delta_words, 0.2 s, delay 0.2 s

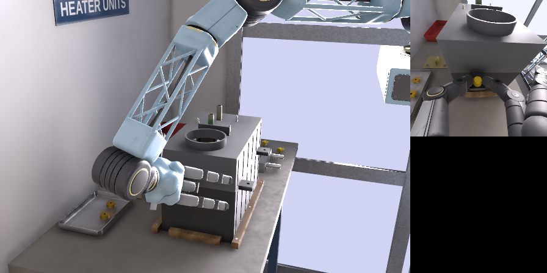R -53 483 944, 35 49 80, 92 -3 -38, 17, tips 0 -24 174, 30 119 162, 0 17 177, -30 119 162. Base. Camera 651, 1 35 94, 100 -2 0

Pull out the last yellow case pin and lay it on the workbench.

R left 2 up 10 near 4 tipaway 0 close 17t500524490i500490507m500462477r500487508 B500500500
